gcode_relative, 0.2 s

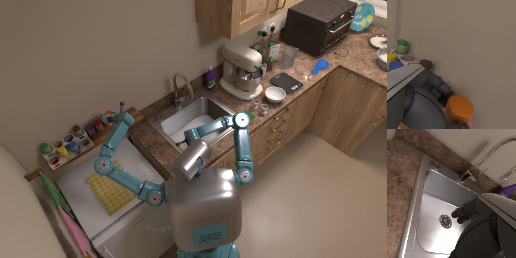R 410 3 1074, 0 0 -100, 100 0 0, 96, tips 15 -12 123, 21 106 124, 4 106 125. L 629 444 1221, 84 7 -54, 9 -100 0, 35, tips 15 -21 124, 21 -71 125, 4 -71 125. Base. Camera -638 98 2399, 65 -8 -75, -19 -98 -6

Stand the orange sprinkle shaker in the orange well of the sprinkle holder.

T2 G91 G1 X-17.1 Y31.1 Z1.0 A0.0 B-0.1 C2.9 S20.7
